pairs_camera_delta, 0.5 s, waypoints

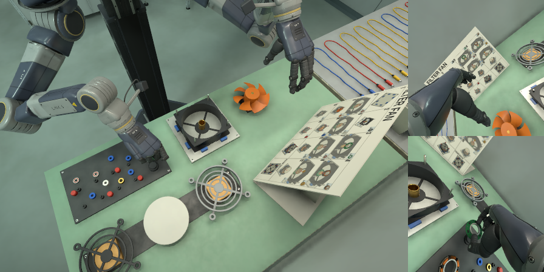R -151 53 657, 0 47 88, 77 56 -30, 15, tips 17 26 106, 18 68 108, 6 44 66, -10 42 59, -21 41 53. L 209 -169 587, 0 47 88, -51 -76 40, 96, tips 15 12 123, 21 -106 124, 4 -106 125, -13 -107 122, -28 -104 102. Base. Camera 680, 0 -47 -88

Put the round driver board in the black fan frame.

R: position x=+95 y=-85 z=+25 rotation rx=+0.1 ry=-0.1 rz=+0.0 grip=-15 thumb thumb_x=+1 thumb_y=+4 thumb_z=-1 index index_x=+0 index_y=-4 index_z=-1 middle middle_x=+0 middle_y=+0 middle_z=+0 ring ring_x=+0 ring_y=+0 ring_z=+0 little little_x=+0 little_y=+0 little_z=+0 | L: position x=+0 y=+0 z=+0 | base forward=+0 left=+0 turn_left=+0.0
